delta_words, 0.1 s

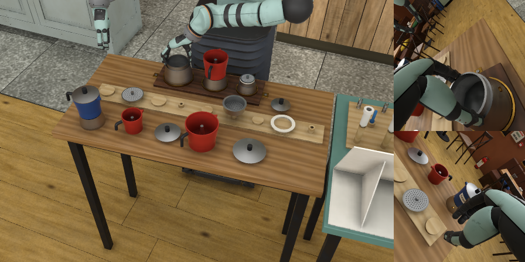R -308 817 1178, 0 100 0, -3 0 -100, 24, tips 13 21 104, 18 57 105, 4 58 105. L -76 901 1196, 0 100 2, 100 0 6, 71, tips 13 1 105, 18 -83 106, 3 -82 105. Base. Camera 1788, -1 73 69, 100 1 0

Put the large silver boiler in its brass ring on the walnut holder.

R right 0 tipaway 0 open 1t500500500i500500500m500500500 L down 3 tipaway 0 close 15t500481501i499511502m501509500 B500500500
